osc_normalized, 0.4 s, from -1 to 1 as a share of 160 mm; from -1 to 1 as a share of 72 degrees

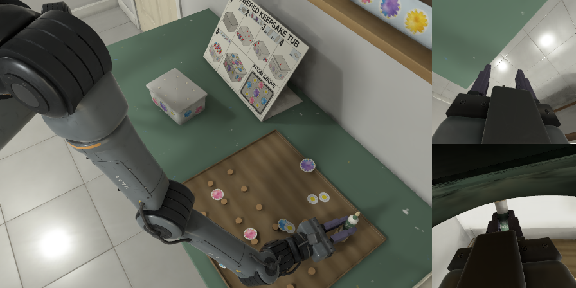R 271 -728 84, 71 -70 0, 70 71 0, 21. L 448 224 155, 1 0 -100, -100 4 -1, 56. Base. Camera -177 -557 923, 54 24 -81, 39 -92 -1

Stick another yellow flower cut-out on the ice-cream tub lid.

[-0.005, -0.003, -0.098, 0.000, 0.000, 0.000, 0.99, 0.000, 0.000, 0.000, 0.000, 0.000, 0.000, -0.18, 0.000, 0.000, 0.000]
